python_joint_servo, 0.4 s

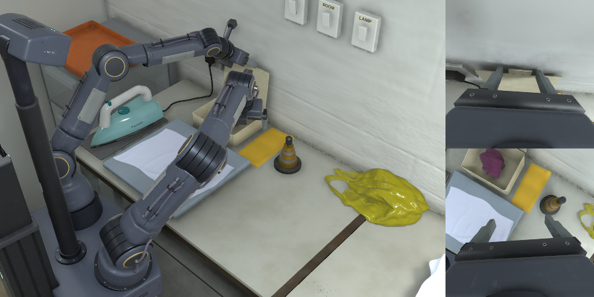R joints 8 30 40 79 -32 64 -10, 556 -83 959, 31 29 -90, 68 -73 0, 107. L joints -20 46 -11 52 -37 42 34, 763 161 987, 76 12 -64, 16 -99 0, 71. Torso joints 346. Base. Camera -329 -1147 2008, 46 62 -64, 79 -62 -3
right.servo_j([0.132, 0.516, 0.695, 1.376, -0.552, 1.122, -0.168])
right.gripper.move(0.107)
left.servo_j([-0.347, 0.800, -0.187, 0.902, -0.653, 0.738, 0.591])
left.gripper.move(0.071)
torso.move(0.346)
base.move(0.000, 0.000, 0.000)

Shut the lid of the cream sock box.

left.servo_j([-0.347, 0.796, -0.187, 0.909, -0.652, 0.729, 0.596])
left.gripper.move(0.046)
